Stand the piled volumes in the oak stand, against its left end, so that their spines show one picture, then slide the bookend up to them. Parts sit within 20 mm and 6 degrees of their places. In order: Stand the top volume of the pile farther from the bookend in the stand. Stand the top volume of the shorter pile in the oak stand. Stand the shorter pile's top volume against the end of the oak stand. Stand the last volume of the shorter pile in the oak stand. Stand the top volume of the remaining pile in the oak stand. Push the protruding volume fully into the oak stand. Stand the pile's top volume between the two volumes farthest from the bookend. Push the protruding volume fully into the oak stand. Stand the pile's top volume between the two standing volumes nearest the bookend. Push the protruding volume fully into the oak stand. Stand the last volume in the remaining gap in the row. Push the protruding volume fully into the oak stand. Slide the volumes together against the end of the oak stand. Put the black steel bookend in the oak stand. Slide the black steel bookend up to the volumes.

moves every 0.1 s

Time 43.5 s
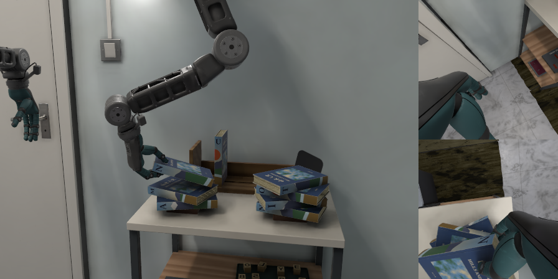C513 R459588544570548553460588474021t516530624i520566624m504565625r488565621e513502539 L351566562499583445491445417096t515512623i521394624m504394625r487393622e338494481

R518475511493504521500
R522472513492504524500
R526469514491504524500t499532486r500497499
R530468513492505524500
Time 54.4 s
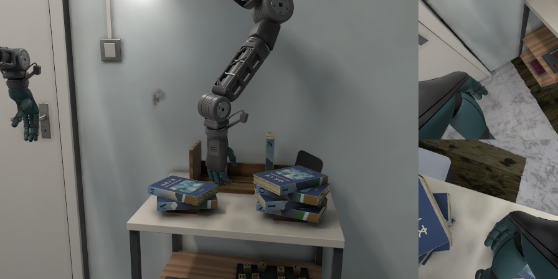C513 R511595547536567565467574442043t515518624i521576626m504576625r487576622e543474567 L351566562499583445491445417096t515512623i521394624m504394625r487393622e338494481

hold
hold
hold
R500505501
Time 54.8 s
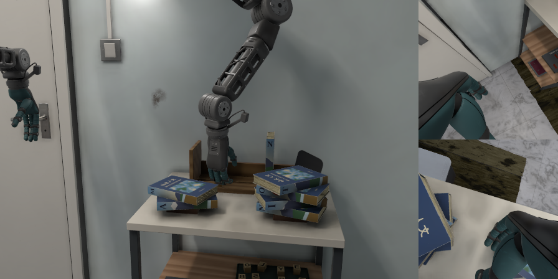C513 R512594547537567565467574442043t515518624i521576626m504576625r487576622e543475569 L351566562499583445491445417096t515512623i521394624m504394625r487393622e338494481

R500512501
R498518501500501500500
R495521501499502500500
R492517503
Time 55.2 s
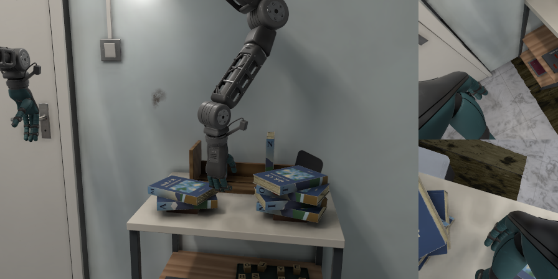C513 R511601547537567564466574442043t515518624i521576626m504576625r487576622e539479568 L351566562499583445491445417096t515512623i521394624m504394625r487393622e338494481

R489510505
R487504506
R486500505
R486498505
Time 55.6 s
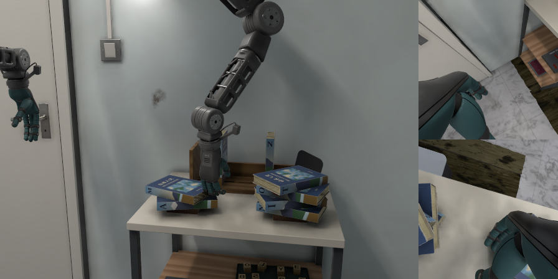C513 R506604549538567564466574442043t515518624i521576626m504576625r487576622e536483569 L351566562499583445491445417096t515512623i521394624m504394625r487393622e338494481

R487498504r500501500
R489496504
R489493503500501500500
R489488503501503499500
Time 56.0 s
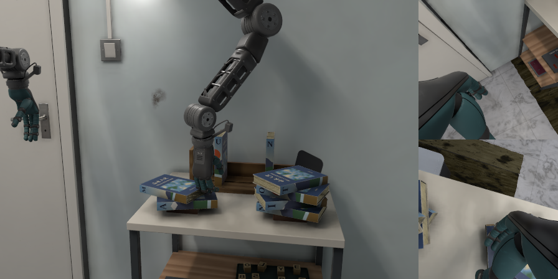C513 R501602551538567563466574442043t515518624i521576626m504576625r487577621e536483570 L351566562499583445491445417096t515512623i521394624m504394625r487393622e338494481

R485485502501507498500
R472486503502513497500e489510504
R455491506503520496500
R441496509503525494500
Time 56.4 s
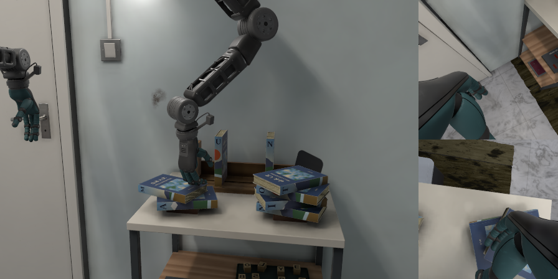C513 R489596552552564557459577451043t515518624i521576626m504576625r487577621e531487571 L351566562499583445491445417096t515512623i521394624m504394625r487393622e338494481

R436498508503527493500
R434499509503527493500
R434500510504528494500
R434501511504528494500
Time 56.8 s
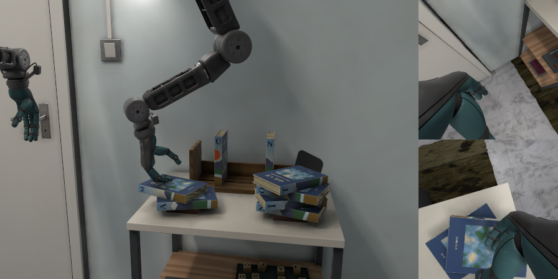C513 R462595555577555533451583474043t515518624i521576626m504576625r487577621e511502569 L351566562499583445491445417096t515512623i521394624m504394625r487393622e338494481

R436502511504527494500e440523495
R441507510503525494500
R448512509503523495500
R462514505502517497500
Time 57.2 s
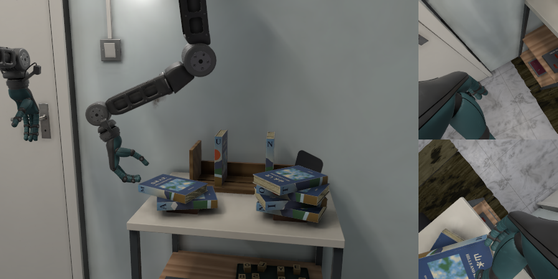C513 R437598558588547503453588496043t515518624i521576626m504576625r487577621e485510566 L351566562499583445491445417096t515512623i521394624m504394625r487393622e338494481

R477513503501510498500
R491508502501504499500
hold
R500500501500500501500
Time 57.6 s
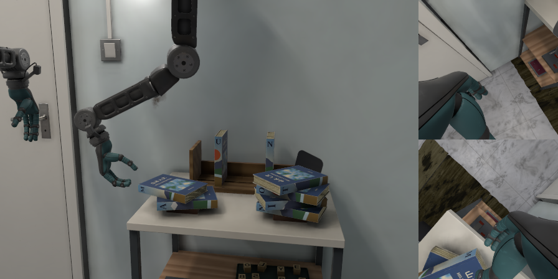C513 R431601559589545496455589502043t515518624i521576626m504576625r487577621e476511564 L351566562499583445491445417096t515512623i521394624m504394625r487393622e338494481

hold
R500502501500500500500
R504509501500500498500
R508516502500501495500
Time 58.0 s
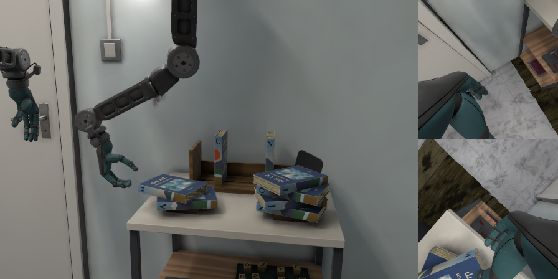C513 R432603559590544495456590502043t515518624i521576626m504576625r487577621e475511564 L351566562499583445491445417096t515512623i521394624m504394625r487393622e338494481

R514521503500501494500
R518522503500501494500
R523515501
R524505499t500505500i500494500m500495500r500495500
